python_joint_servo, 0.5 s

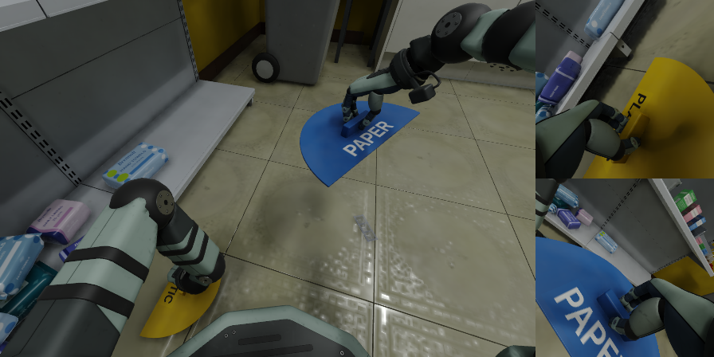R joints 165 21 1 93 -12 -46 -44, 520 -232 503, 0 0 -100, 71 70 0, 11, tips 13 24 104, 18 49 105, 4 48 105, -10 45 102. L joints 94 -7 19 105 55 21 77, 403 216 31, -1 0 -100, -56 -83 1, 12, tips 14 -26 104, 18 -52 105, 3 -49 105, -10 -47 102. Torso joints 52. Base. Head -6 48. Camera 131 -9 784, 66 -7 -74, -10 -99 0
right.servo_j([2.875, 0.375, 0.010, 1.631, -0.210, -0.811, -0.767])
right.gripper.move(0.011)
right.move_thumb(0.013, 0.024, 0.104)
right.move_index(0.018, 0.049, 0.105)
right.move_middle(0.004, 0.048, 0.105)
right.move_ring(-0.010, 0.045, 0.102)
left.servo_j([1.647, -0.123, 0.331, 1.831, 0.956, 0.363, 1.352])
left.gripper.move(0.012)
left.move_thumb(0.014, -0.026, 0.104)
left.move_index(0.018, -0.052, 0.105)
left.move_middle(0.003, -0.049, 0.105)
left.move_ring(-0.010, -0.047, 0.102)
torso.move(0.052)
base.move(0.000, 0.000, 0.000)
head.move(-0.103, 0.836)

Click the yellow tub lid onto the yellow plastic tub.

right.servo_j([2.819, 0.223, 0.151, 1.539, -0.065, -0.712, -0.452])
right.gripper.move(0.000)
right.move_thumb(0.011, 0.038, 0.100)
right.move_index(0.017, 0.042, 0.103)
right.move_middle(0.003, 0.044, 0.103)
right.move_ring(-0.011, 0.042, 0.101)
left.servo_j([1.929, -0.110, 0.434, 2.083, 1.003, 0.311, 1.342])
left.gripper.move(0.000)
left.move_thumb(0.014, -0.037, 0.101)
left.move_index(0.017, -0.048, 0.103)
left.move_middle(0.003, -0.044, 0.103)
left.move_ring(-0.010, -0.046, 0.102)
head.move(-0.105, 0.837)
